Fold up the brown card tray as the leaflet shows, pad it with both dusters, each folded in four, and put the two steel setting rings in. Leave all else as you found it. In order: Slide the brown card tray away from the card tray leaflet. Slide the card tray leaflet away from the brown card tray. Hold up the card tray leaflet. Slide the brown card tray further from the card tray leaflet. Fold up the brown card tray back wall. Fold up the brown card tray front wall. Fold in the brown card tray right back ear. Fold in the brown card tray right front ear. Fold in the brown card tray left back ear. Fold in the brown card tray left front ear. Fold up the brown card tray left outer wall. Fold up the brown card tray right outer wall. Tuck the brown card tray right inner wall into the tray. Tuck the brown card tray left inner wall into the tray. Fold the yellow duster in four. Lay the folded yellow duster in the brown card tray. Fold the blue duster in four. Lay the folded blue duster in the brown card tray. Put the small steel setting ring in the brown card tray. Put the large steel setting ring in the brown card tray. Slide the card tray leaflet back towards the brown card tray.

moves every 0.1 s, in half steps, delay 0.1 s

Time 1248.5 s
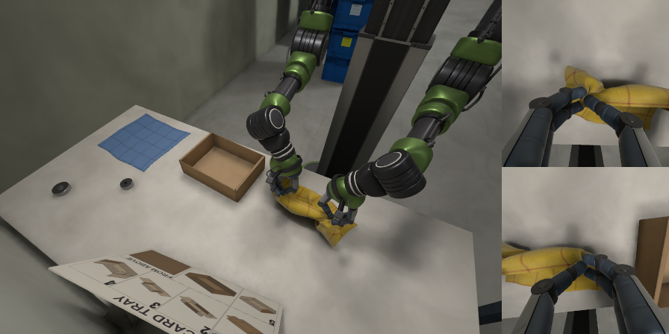C549 R521648348498600496417500555000t500493646i512504647m488504647e546578436 L555648324498600496416500555000t500506643i512492645m488492645e629578380

R512508519502502499500 L509508510502504499500
R519512526504504499500 L513512515501506497500
R519512527503504497500 L513512515503506497500
R519514526503504497500 L513514515503508497500
R517516526503504497500 L513514515503508497500
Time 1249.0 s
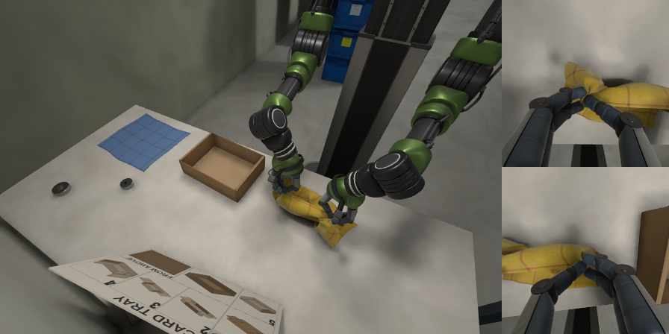C549 R523650351498600497417500556000t500493646i512504647m488504647e547579439 L556650326499600497418501557000t500506643i512492645m488492645e629578381

R517516526504506499500 L513516515503508497500
R519516527504506499500 L516516516503506497500
R519516527504504499500 L516516516504506499500
R519518527 L516516518
R519520527504502499500 L516518518501504497500
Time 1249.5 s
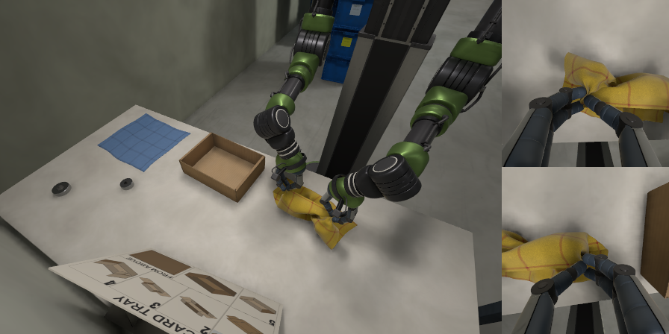C549 R527654357500600500419500559000t500493646i512504647m488504647e550582444 L559654330500600500422500562000t500506643i512492645m488492645e630579381

R519520527 L517520520501504497500
R519520526503502497500 L517520520501504497500
R519522527 L517522520501504497500
R519524526501502497500 L519522519501504497500
R519524526502502499500 L519524521503504497500
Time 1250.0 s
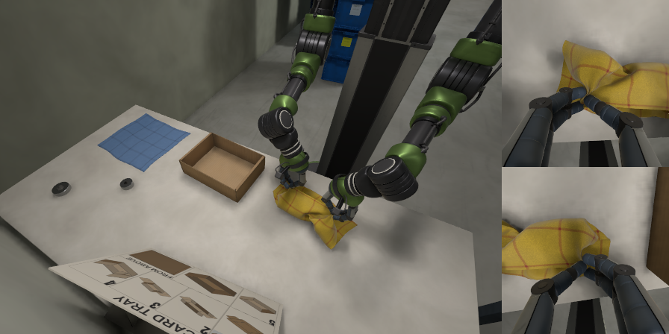C549 R531658362502600502420501560000t500493646i512504647m488504647e553583448 L562658334502600501423501564000t500506643i512492645m488492645e631580383

R519524527504502499500 L520524523
R519524527 L520524523502504499500
R519526526502502499500 L520526523502504499500
R519524526502502499500 L519524521501504497500
R512518519 L516518516
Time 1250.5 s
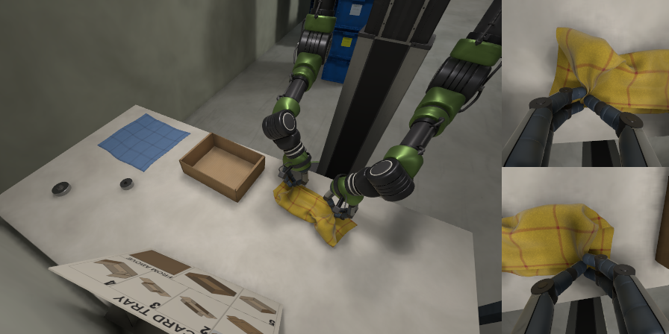C549 R534663366503600503421500561000t500493646i512504647m488503647e554584451 L565663338503600503425500566000t500507643i512492645m488492645e633581385

hold
R502504506
R501502504
hold
hold
